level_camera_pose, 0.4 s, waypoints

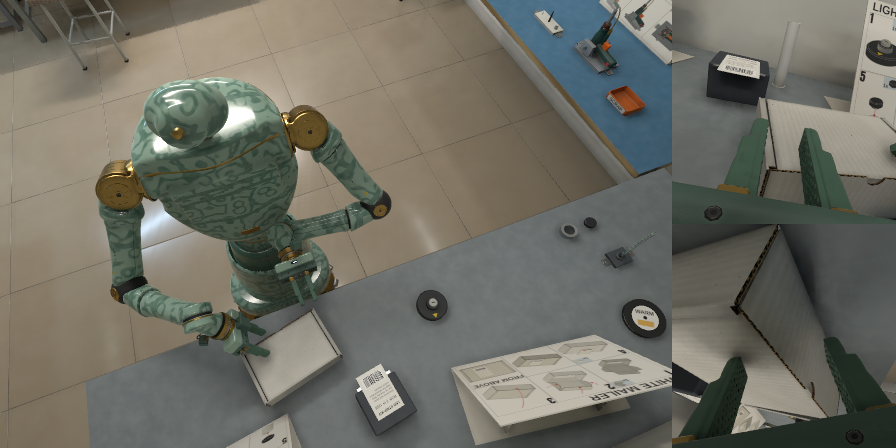R -267 1137 224, 62 78 -14, -31 40 86, 62. L -138 1091 330, 37 9 -92, -93 -2 -37, 26. Base. Camera 1206, -5 89 46, 100 6 0
R433784306562578486469540586062 L465773333537509408407498463026 B500500500

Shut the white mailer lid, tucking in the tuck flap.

R432781306561578487468539586062 L469772330537512408408490462030
